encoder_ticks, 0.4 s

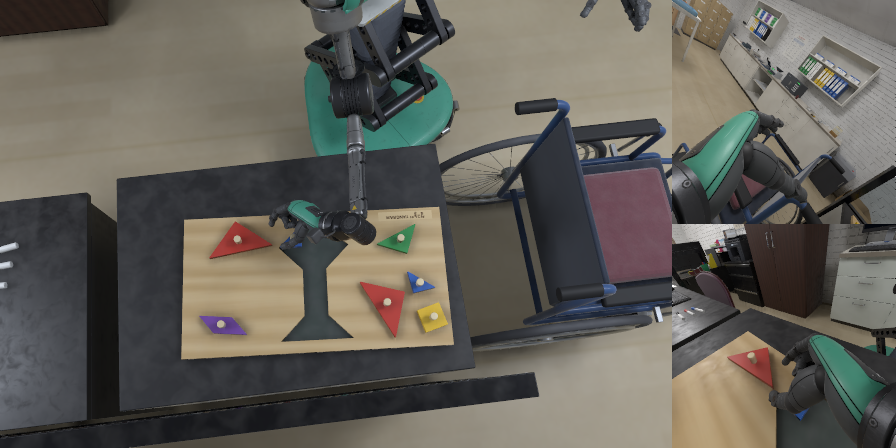R joints 35 6 36 76 -68 -113 149, 336 -587 72, -13 -68 -72, -99 16 2, 28, tips 15 16 125, 15 77 125, 6 43 74, -10 41 66, -22 40 59. L joints -19 20 25 144 53 -39 61, 447 244 290, 60 -77 -20, -80 -60 -9, 96, tips 15 12 123, 21 -106 124, 4 -106 125, -13 -107 122, -28 -104 102. Torso joints 234. Camera 690 -693 1354, -22 17 -96, 61 79 0
2441,2117,2454,2915,1273,760,3739,28,15,16,125,15,77,125,6,43,74,-10,41,66,-22,40,59,1829,2273,2334,3686,2650,1610,2747,96,15,12,123,21,-106,124,4,-106,125,-13,-107,122,-28,-104,102,234

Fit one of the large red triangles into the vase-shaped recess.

2351,2165,2510,3012,1340,867,3617,28,15,17,124,15,77,125,6,44,74,-10,41,66,-21,39,60,1830,2273,2334,3685,2650,1610,2747,96,15,12,123,21,-106,124,4,-106,125,-13,-107,122,-28,-104,102,234
